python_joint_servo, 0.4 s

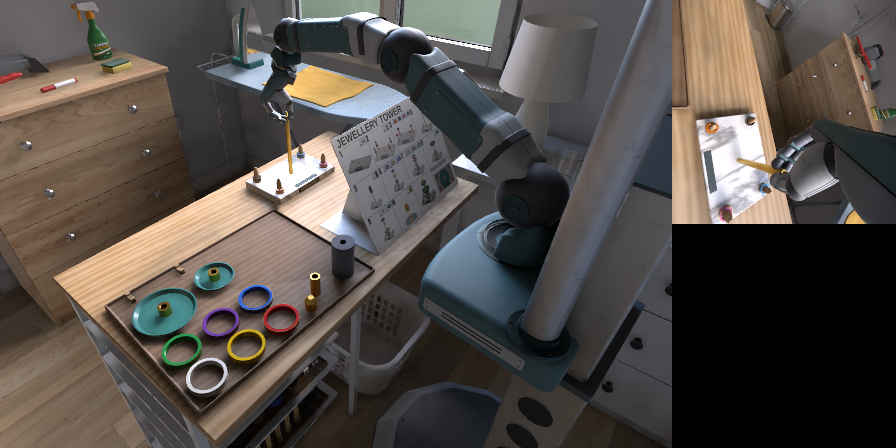R joints 3 54 46 57 -41, 767 -44 1027, -13 -39 -91, 81 49 -33, 5, tips 14 38 123, 24 56 125, 6 60 125. Torso joints 636. Base. Camera -140 668 1534, 56 -56 -61, -71 -71 0
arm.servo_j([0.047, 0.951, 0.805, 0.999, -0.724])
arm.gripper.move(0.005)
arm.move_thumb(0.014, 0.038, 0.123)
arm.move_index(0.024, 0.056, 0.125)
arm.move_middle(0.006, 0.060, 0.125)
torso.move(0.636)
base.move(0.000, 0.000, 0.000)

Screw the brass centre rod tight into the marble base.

arm.servo_j([0.096, 0.880, 0.948, 0.872, 0.190])
arm.gripper.move(0.000)
arm.move_thumb(0.015, 0.050, 0.119)
arm.move_index(0.022, 0.050, 0.123)
arm.move_middle(0.006, 0.053, 0.122)
